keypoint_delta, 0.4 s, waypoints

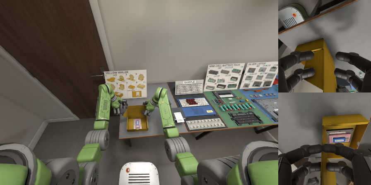R 41 688 391, -42 91 0, 0 0 -100, 0, tips 18 -10 130, 18 3 130, -18 10 125, -18 -10 126. L -128 689 400, 40 91 -12, 31 -1 95, 38, tips 18 27 131, 18 -27 131, -18 -26 131, -18 27 130. Base. Camera 812, 0 75 66, 100 0 0

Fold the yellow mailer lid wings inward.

R500500502499501500499501500t501515488i500474476m500485489r500518488 L528501482500500495502500504t500496500i500502500m500502500r500498500 B500500500
